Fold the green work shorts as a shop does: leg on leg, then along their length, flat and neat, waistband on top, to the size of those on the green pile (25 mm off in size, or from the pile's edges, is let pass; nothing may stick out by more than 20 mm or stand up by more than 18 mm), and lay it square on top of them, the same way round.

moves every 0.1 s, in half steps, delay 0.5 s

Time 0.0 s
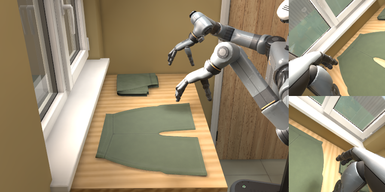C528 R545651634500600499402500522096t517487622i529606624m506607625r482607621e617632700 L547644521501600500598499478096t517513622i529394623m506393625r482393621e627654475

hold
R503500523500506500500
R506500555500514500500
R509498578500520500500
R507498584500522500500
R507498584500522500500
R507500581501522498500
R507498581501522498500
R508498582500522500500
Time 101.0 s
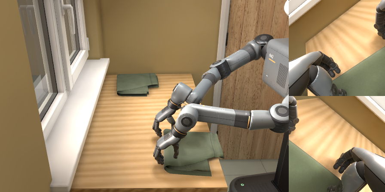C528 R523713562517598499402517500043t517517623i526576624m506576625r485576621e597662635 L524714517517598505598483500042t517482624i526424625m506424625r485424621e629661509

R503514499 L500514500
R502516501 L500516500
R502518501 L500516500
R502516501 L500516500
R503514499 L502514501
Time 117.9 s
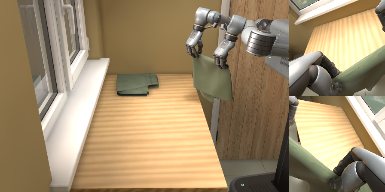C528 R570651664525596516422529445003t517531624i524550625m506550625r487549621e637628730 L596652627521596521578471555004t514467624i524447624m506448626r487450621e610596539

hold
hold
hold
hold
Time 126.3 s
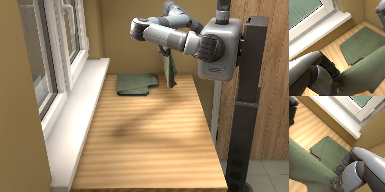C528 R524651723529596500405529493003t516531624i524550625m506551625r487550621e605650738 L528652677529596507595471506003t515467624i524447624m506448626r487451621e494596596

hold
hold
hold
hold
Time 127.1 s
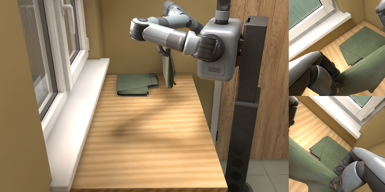C528 R524651723529596500405529493003t516531624i524550625m506551625r487550621e605650738 L528652677529596507595471506003t515467624i524447624m506448626r487451621e494596596

hold
hold
hold
hold
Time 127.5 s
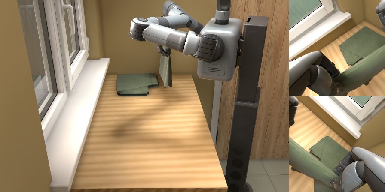C528 R524651723529596500405529493003t516531624i524550625m506551625r487550621e605650738 L527652677529596507595471506003t515467624i524447624m506448626r487451621e494596596

hold
hold
hold
hold
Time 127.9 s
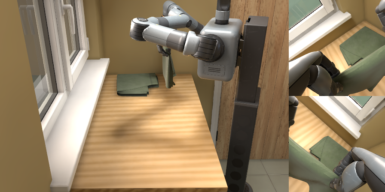C528 R524651723529596500405529493003t516531624i524550625m506551625r487550621e605650738 L528652677529596507595471506003t515467624i524447624m506448626r487451621e494596596

hold
hold
hold
hold
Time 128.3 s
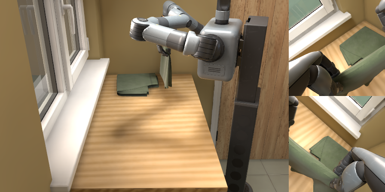C528 R524651723529596500405529493003t516531624i524550625m506551625r487550621e605650738 L528652677529596507595471506003t515467624i524447624m506448626r487451621e494596596

hold
hold
hold
hold
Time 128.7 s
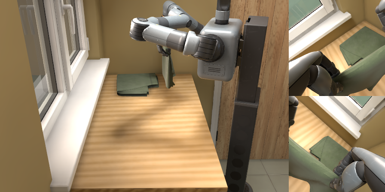C528 R524651723529596500405529493003t516531624i524550625m506551625r487550621e605650738 L528652677529596507595471506003t515467624i524447624m506448626r487451621e494596596

hold
hold
hold
hold
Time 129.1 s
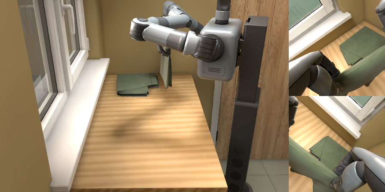C528 R524651723529596500405529493003t516531624i524550625m506551625r487550621e605650738 L528652677529596507595471506003t515467624i524447624m506448626r487451621e494596596

hold
hold
hold
hold
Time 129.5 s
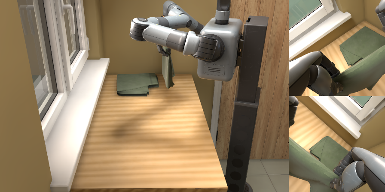C528 R524651723529596500405529493003t516531624i524550625m506551625r487550621e605650738 L528652677529596507595471506003t515467624i524447624m506448626r487451621e494596596

hold
hold
hold
hold
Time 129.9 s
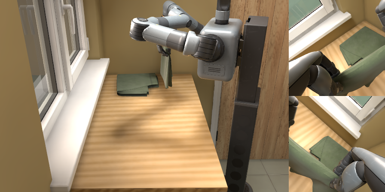C528 R524651723529596500405529493003t516531624i524550625m506551625r487550621e605650738 L528652677529596507595471506003t515467624i524447624m506448626r487451621e494596596

hold
hold
hold
hold
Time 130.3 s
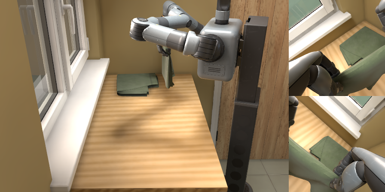C528 R524651723529596500405529493003t516531624i524550625m506551625r487550621e605650738 L528652677529596507595471506003t515467624i524447624m506448626r487451621e494596596

hold
hold
hold
hold
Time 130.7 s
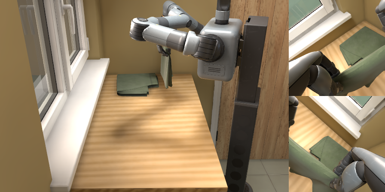C528 R524651723529596500405529493003t516531624i524550625m506551625r487550621e605650738 L528652677529596507595471506003t515467624i524447624m506448626r487451621e494596596

hold
hold
hold
hold
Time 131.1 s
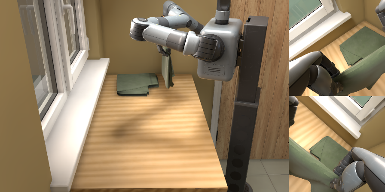C528 R524651723529596500405529493003t516531624i524550625m506551625r487550621e605650738 L528652677529596507595471506003t515467624i524447624m506448626r487451621e494596596

hold
hold
hold
hold
